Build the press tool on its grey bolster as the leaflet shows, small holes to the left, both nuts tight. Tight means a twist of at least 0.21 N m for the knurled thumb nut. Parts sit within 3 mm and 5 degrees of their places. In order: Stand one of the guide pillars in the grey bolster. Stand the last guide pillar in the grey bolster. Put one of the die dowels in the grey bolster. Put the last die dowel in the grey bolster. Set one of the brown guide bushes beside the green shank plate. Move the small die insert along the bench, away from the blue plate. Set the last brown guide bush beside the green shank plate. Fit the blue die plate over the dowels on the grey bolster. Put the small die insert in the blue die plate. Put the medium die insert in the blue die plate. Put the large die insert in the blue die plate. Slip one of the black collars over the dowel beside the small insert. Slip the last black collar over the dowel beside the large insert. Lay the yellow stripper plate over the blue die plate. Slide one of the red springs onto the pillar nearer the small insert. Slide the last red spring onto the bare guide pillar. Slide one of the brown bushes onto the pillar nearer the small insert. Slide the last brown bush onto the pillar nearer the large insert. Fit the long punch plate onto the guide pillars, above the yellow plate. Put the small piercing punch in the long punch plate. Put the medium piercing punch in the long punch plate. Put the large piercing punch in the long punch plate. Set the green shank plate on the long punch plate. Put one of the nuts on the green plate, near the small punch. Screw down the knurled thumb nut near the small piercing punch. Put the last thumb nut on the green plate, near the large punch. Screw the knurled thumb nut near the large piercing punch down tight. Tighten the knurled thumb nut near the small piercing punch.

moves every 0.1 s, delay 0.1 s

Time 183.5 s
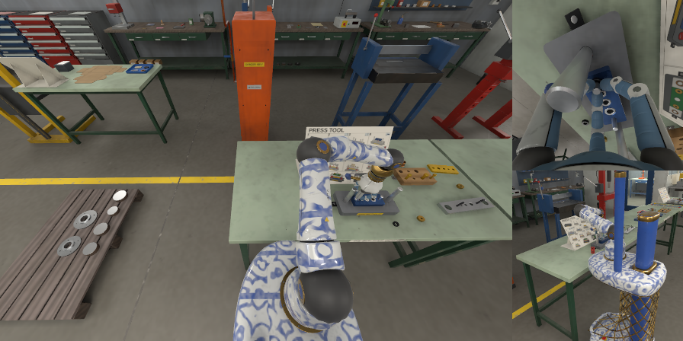C550 R616669352500600499577501563010t500487644i512506644m489506644e539584338 E500550

Ri478488484
Rt500510494i485492490m515492490
Rt500497500i499500498m501500498
Rt500488502i509506502m491506502
Rt500487503i511507503m488507503
Rt500486503i511507503m489507503
Rt500494501i505503501
Rt500499500m498501500
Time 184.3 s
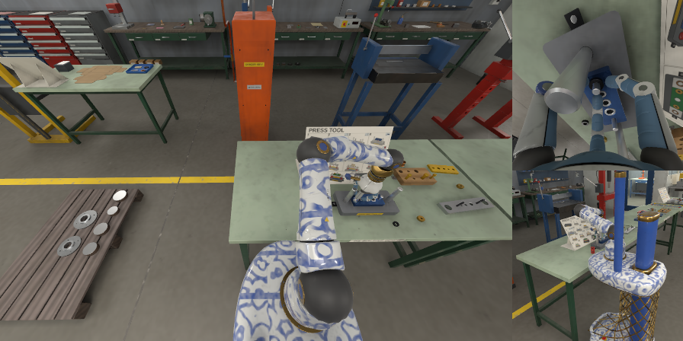C550 R616669352500600499577501563033t500475646i520512646m479512646e539584338 E500550

Rt500502500
R500499500
hold
R500499500
R500498500
R501490500e500498499
R503481498500499501500e501495498
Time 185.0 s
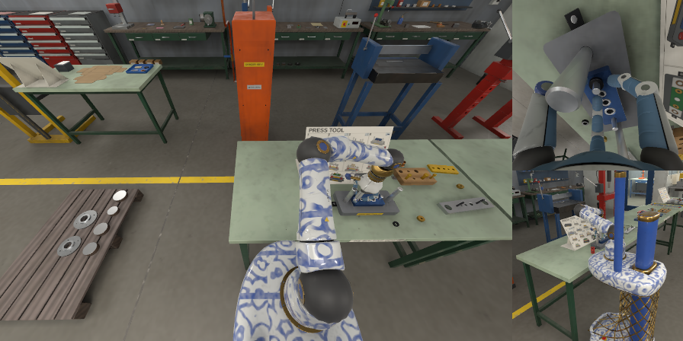C550 R616668352500600499577501563035t500474647i522513646m478513646e539584338 E500550

R511475492500495501500
R523475485500490500500
R533486479500486500500
R538501476500483500500
R541509474500482500500e538506494
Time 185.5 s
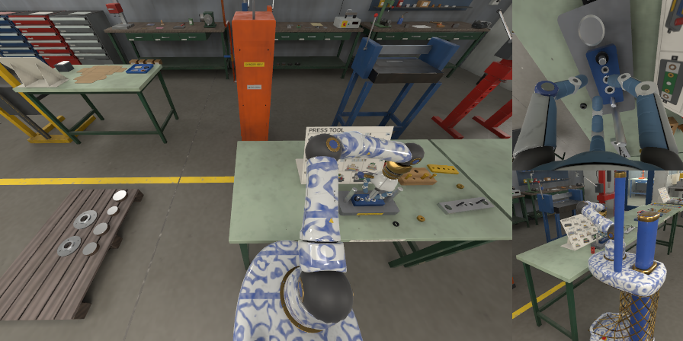C550 R625658347500600499568501573035t500474647i522513646m478513646e546579336 E500550

R541510474501482500500e539508493
R541510474501482500500e539508490
R540511475501482499500e539508488
R537516476500483499500e536511488
R532521479500485499500e532514489
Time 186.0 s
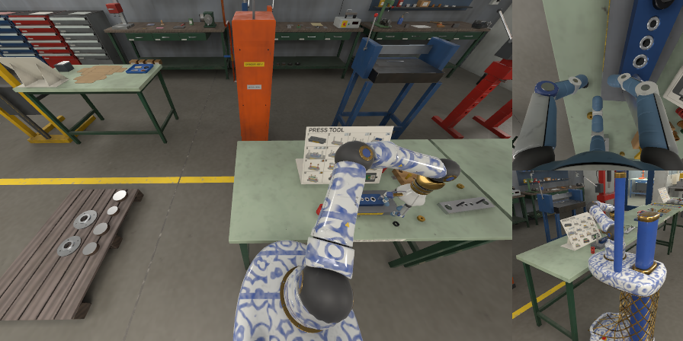C550 R646663333499600500541501591035t500474647i522513646m477513646e567583331 E500550

R521523487501490499500e522513493
R509521494e511511498
R502513498500499499500
hold
hold
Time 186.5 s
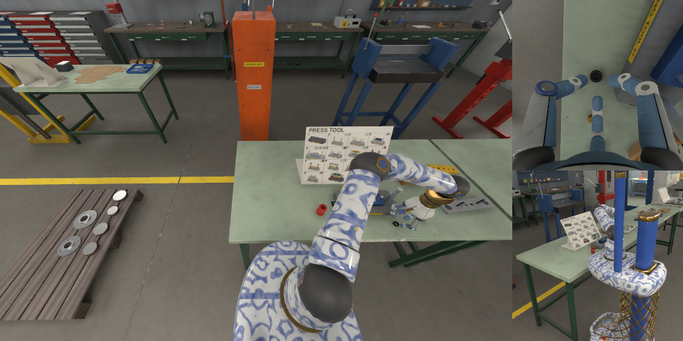C550 R656674327500600500526500597035t500474647i522513646m477513646e577589327 E500550

hold
hold
R499509499
R499518498
R500519499
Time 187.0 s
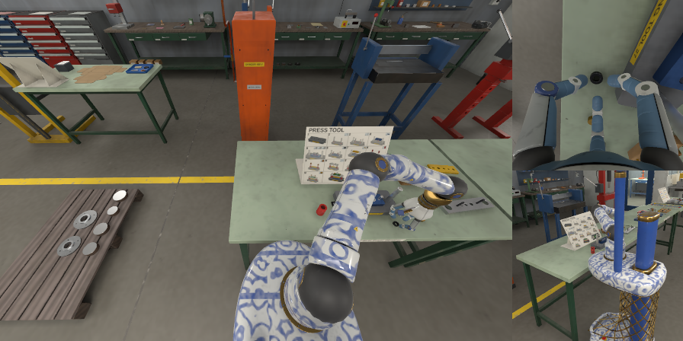C550 R655676327500600500526500597035t500474647i522513646m477513646e577589328 E500550

R500515499
R500508500
R500503500
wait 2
Rt500506500i496498500m504498500
Rt500511500i491495500m509495500
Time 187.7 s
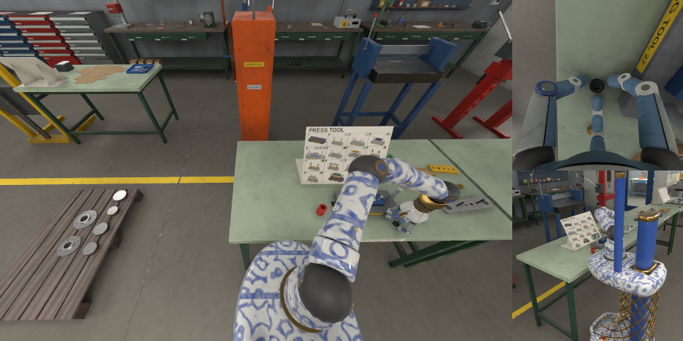C550 R655681327500600500526500597035t500475647i522513646m478513646e578592328 E500550

Rt500512500i491494500m510495500
Rt500505500i492495500m509495500
Ri499499500m501500500
Rt500509495i489494493m511494493
Rt500519490i479488486m521488486
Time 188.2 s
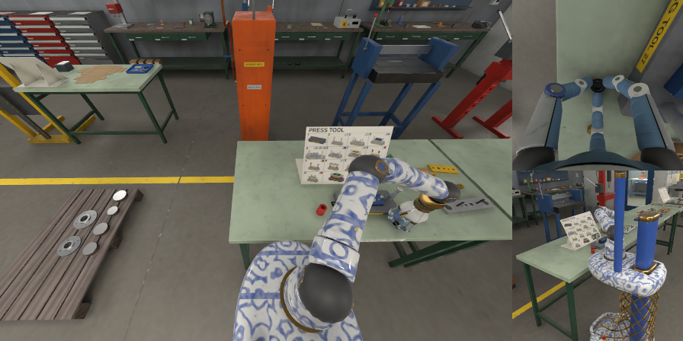C550 R656681327500600500526500597020t500483647i516509647m484509647e578592328 E500550

Rt500524485i472484479m528484479
R500499500t500521488i476486483m524486483
R500498500t500514491i480488486m520489486
R500494500t500515491i479488485m521488485
R499490500t500516490i478488484m522488484
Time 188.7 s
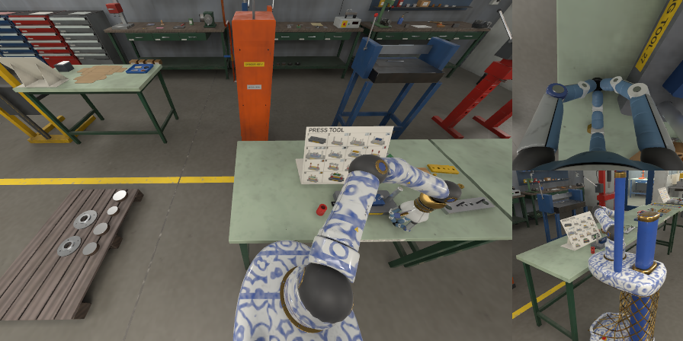C550 R655680326500600500526500597009t500489644i512506644m489506644e578592328 E500550

R499482501t500517490i477487484m523487484e497493500
R499471502500499501500e495488499
R497462506500497501500e492482498
R494455512500495500500i476487483m523487483e489478498
R491453518500493500500e487479499
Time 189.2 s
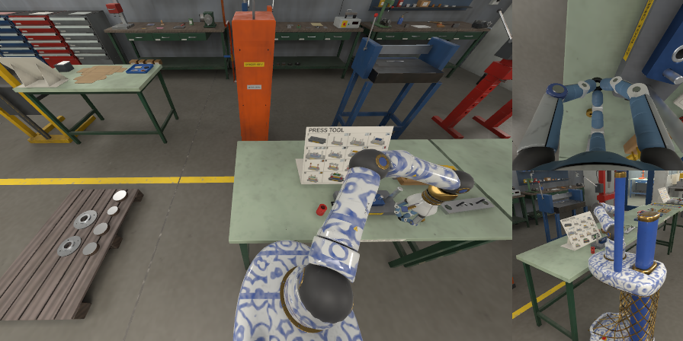C550 R654666328500600500523500597009t500489644i512506645m489506645e576586327 E500550

R488455523500491500500
R486459528500488501500
R484462532500487501500
R483474534500486500500
R483492535500485500500e488501506
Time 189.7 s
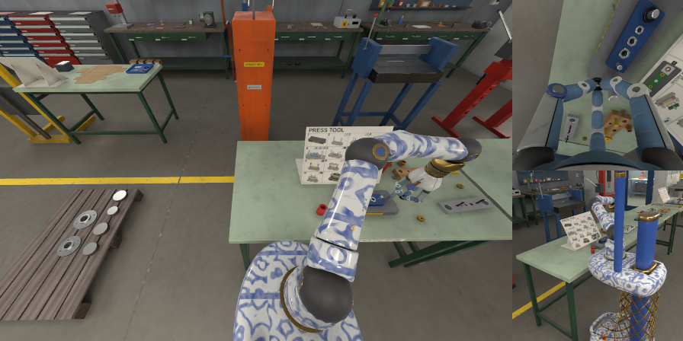C550 R648646341500600500506500600009t500489644i512506645m489506645e568575327 E500550

R486514529500488500500e492511509
R492534516500494501500e497516509
R497538506e500516507
R500531501500499500500e500513505
R500520500e500508503
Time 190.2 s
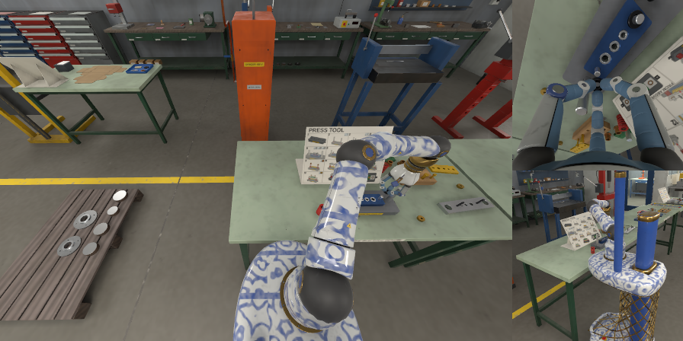C550 R642656353500600500490500599009t500488645i512506645m489506645e565580330 E500550

Re499504502
hold
hold
R500500500
R500501500501500500500
R500504500
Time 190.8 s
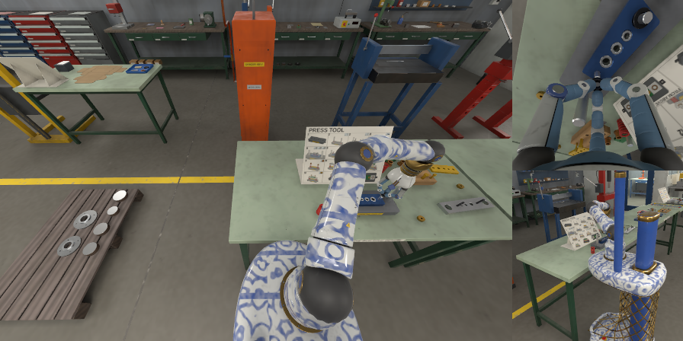C550 R643659352500600500489500599009t500488645i512506645m489506645e565583331 E500550

R500507500501500500500
R500508500
R500509500
R500511499
R500514500
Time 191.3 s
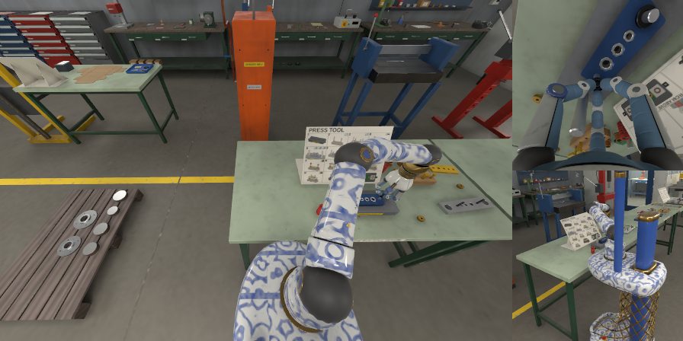C550 R643663353500600501489499599009t500488645i512507645m489506645e565584332 E500550

R500515500
R500512500
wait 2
Ri477487483m523487483
Rt500508494i486492490m514492490
Rt500490500i504503499m495503499
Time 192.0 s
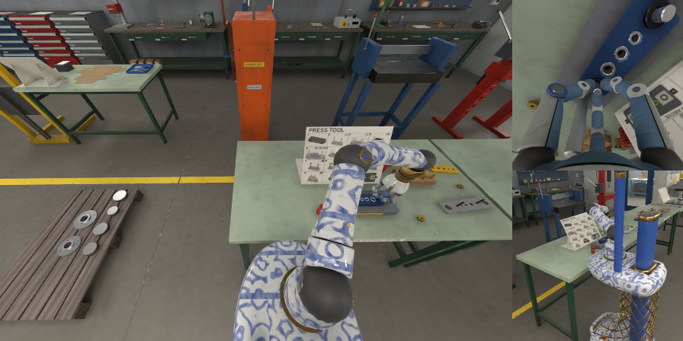C550 R642669352500600501489499599009t500488645i512507645m489506645e566586332 E500550

Rt500479502i518511502m482511502
Rt500475503i521513503m479513503
R500499500t500481502
Rt500493501i508504501m492505501
Rt500499500i502501500
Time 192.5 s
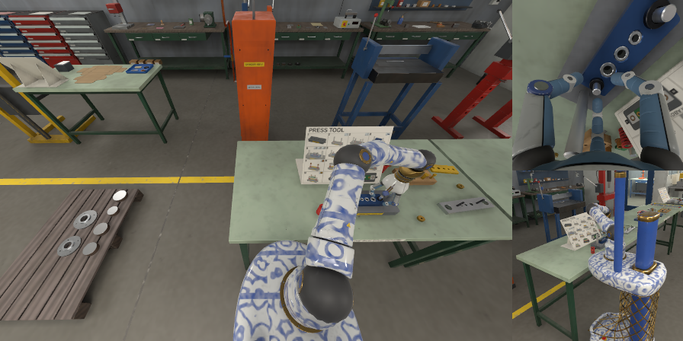C550 R642669352500600501489499599048t500467647i527516647m473515647e566586332 E500550

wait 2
R500499500
hold
R500498500
R500492500
R499483501
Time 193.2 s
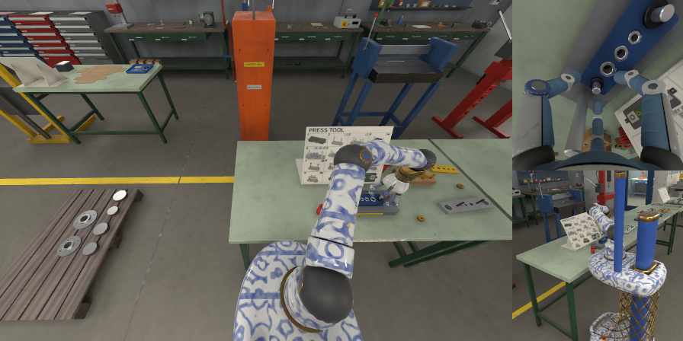C550 R642668353500600501489499599057t500464647i531518647m469518647e566586332 E500550

R494473506500501500500e493490499
R489466512500502500500e489488500
R482466520500504500500
R477471526499505500500
R474476529499505500500
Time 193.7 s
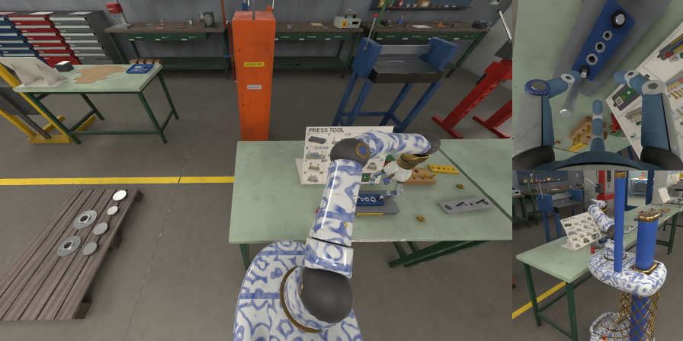C550 R637653359500600501493499600057t500464647i531518647m469518647e561580332 E500550

R475480528499504501500
R482491520500503501500
R490502512500502500500
R495505506
hold
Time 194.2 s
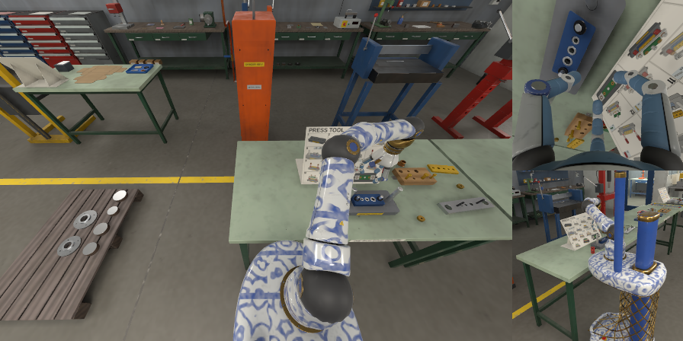C550 R627648370500600500499500600057t500464647i531518647m469518647e555578333 E500550

hold
hold
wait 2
B500497500
B501492500
B502487500
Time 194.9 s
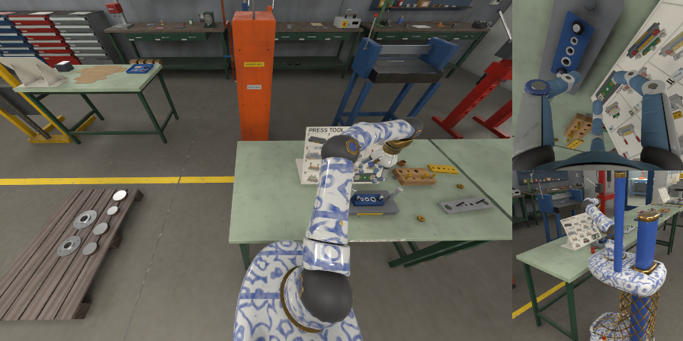C550 R627648370500600500499500600057t500464647i531518647m469518647e555578333 E500550

B502483500
B503478501
B503472501
B504467500
B504463500
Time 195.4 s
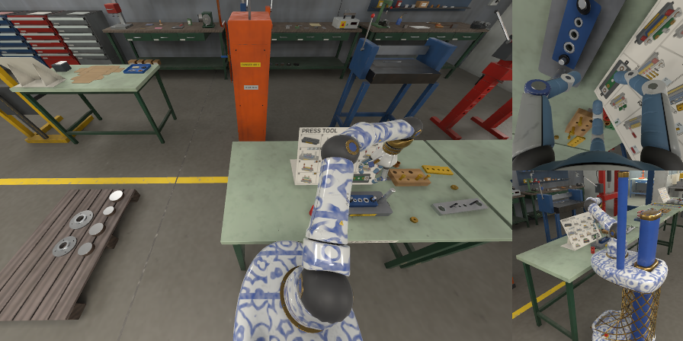C550 R627648370500600500499500600057t500464647i531518647m469518647e555578333 E500550

B505459501
B506455501
B506451500
B506447500
B507444501
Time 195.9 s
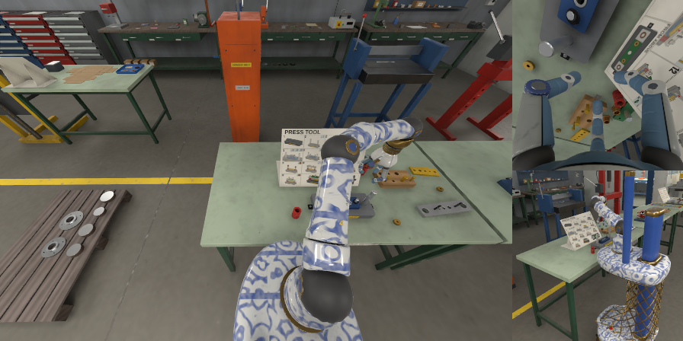C550 R627648370500600500499500600057t500464647i531518647m469518647e558578334 E500550

B507441501
B507439501
B508438501
B508437501
B508435501
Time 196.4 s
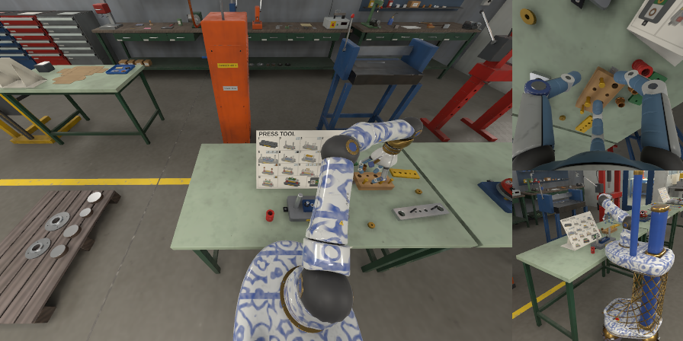C550 R627648370500600500499500600057t500464647i531518647m469518647e555578334 E500550

B508434501
B508434501
B508435501
B508435501
B508436501
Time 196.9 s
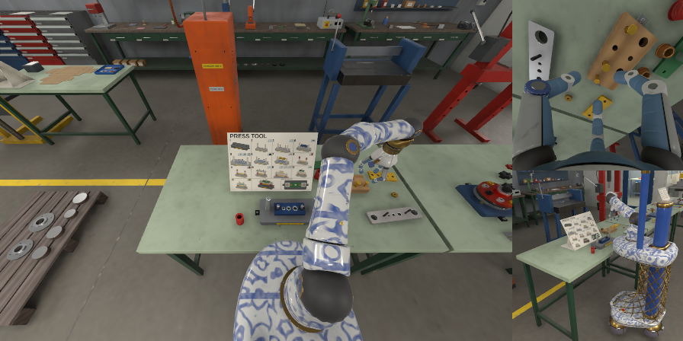C550 R627648370500600500499500600057t500464647i531518647m469518647e555578333 E500550

B507437501
B507439501
B507442500
R500500500 B507445500
B506448501
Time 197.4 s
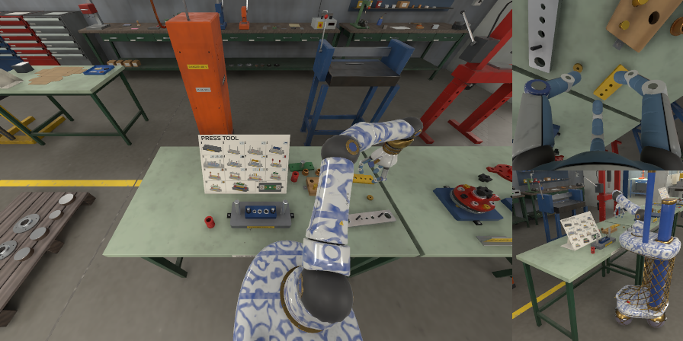C550 R627648370500600500499500600057t500464647i531518647m469518647e554579333 E500550

B506452501
B506455501
B505460500
B504464500
B504468501
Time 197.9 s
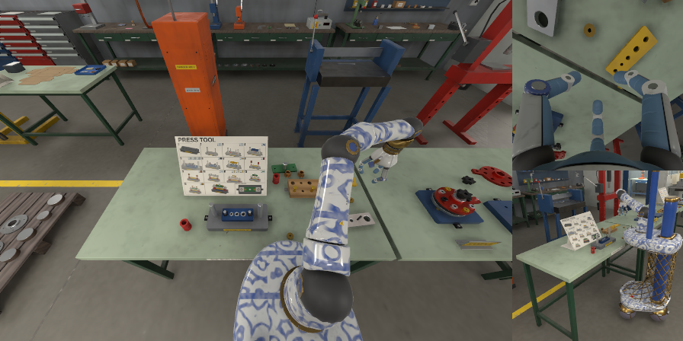C550 R627648370500600500499500600057t500464647i531518647m469518647e554579333 E500550

B503473501
B502478500
B502483500
B502489500
B501494500
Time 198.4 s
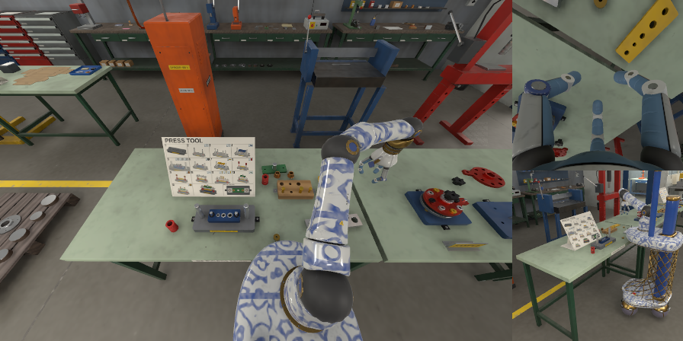C550 R627648370500600500499500600057t500464647i531518647m469518647e555579334 E500550

hold
hold
hold
hold
R497493502
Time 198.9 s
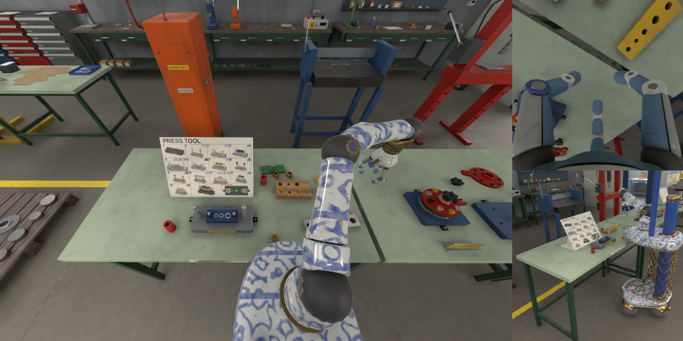C550 R627648370500600500499500600057t500464647i531518647m469518647e555579333 E500550

R491489506500501500500
R480498514500503500500
R470513522500505500500
R464522526500506500500
R463524527500506500500e475514509
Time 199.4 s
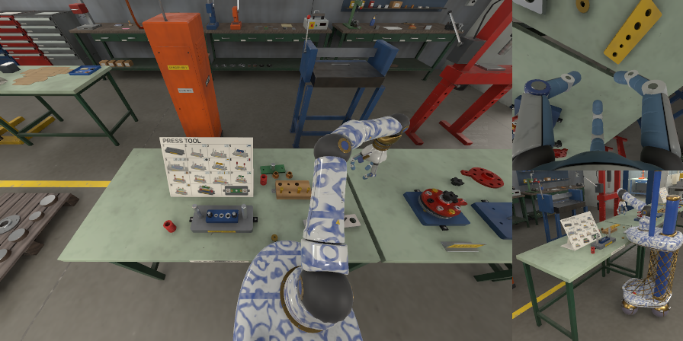C550 R618649377500600500504500600057t500464647i531518647m469518647e549578334 E500550

R464526526500505500500e476517509
R466530525500505500500
R473535520501504500500
R480539514501503500500
R489533508
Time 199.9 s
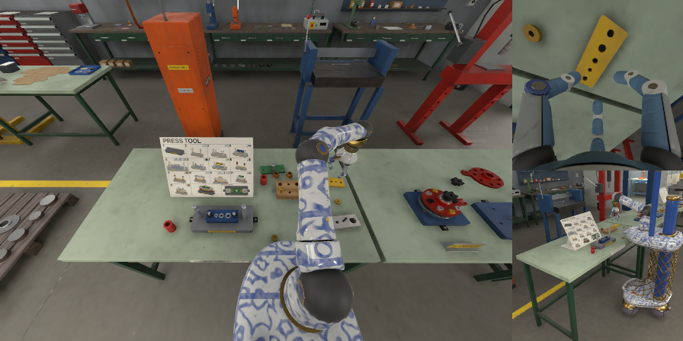C550 R601665389501600500513500599057t500464647i531518647m469518647e539587339 E500550

R495524503
R499512500
R500504500
hold
hold
Rt500490500i501501500m499501500
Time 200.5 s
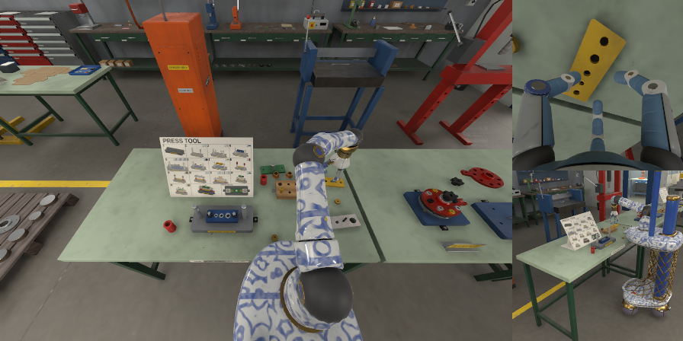C550 R599674390501600500514500599057t500464647i531518647m469518647e537592340 E500550

Rt500478501
Rt500478500
Rt500482500
Rt500491499
hold
